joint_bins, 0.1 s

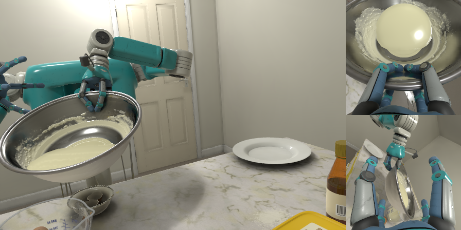R joints 26 34 12 133 -95 67 -104, 414 -179 352, 48 87 -7, 88 -47 10, 126, tips 0 -73 123, 72 0 123, 0 72 123, -72 0 123. L joints 87 29 -55 99 -113 90 9, 492 -12 268, 45 -25 -86, 19 -91 36, 7, tips 0 11 119, 9 0 119, 0 -10 119, -10 0 119. Torso joints 527. Camera 1242 -89 393, -90 37 -22, 39 91 -10

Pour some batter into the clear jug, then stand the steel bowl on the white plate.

128 128 128 128 128 128 128 255 128 128 128 128 128 128 128 128 128 128 128 128 128 128 128 128 128 128 128 0 128 128 128 128 128 128 128 128 128 128 128 128 128
